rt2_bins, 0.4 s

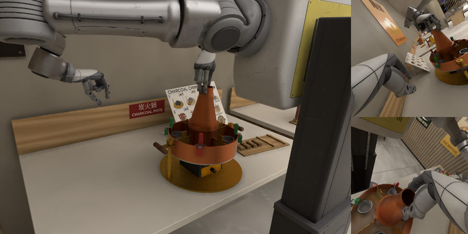R 367 8 357, 0 0 -100, -50 87 0, 46, tips 13 19 134, 26 82 135, 8 80 135, -11 46 60. L 544 360 321, 10 -41 -91, -23 88 -42, 10, tips 15 -32 135, 17 -69 135, 7 -47 80, -11 -44 71. Base. Camera -345 653 577, 77 -54 -34, -57 -82 3

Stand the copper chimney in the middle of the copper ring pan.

0 128 128 120 128 128 128 179 128 128 128 128 128 128 128 128 128 128 128 128 128 128 128 128 128 128 231 128 128 128 128 128 128 128 128 128 128 128 128 128 128 128
